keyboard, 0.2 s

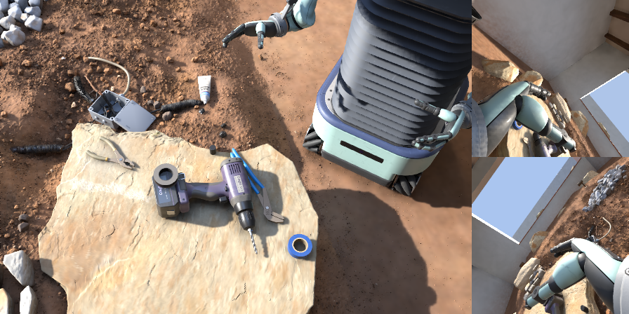R 17 842 892, -38 -11 -92, -91 20 36, 81, tips 13 -10 103, 18 89 104, 3 90 105. L 403 814 617, -98 -17 13, 16 -13 98, 81, tips 13 10 103, 18 -89 104, 3 -89 105. Camera 1146, 0 84 54, 100 0 0

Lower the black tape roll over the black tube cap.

R> f25 L> d1 f25
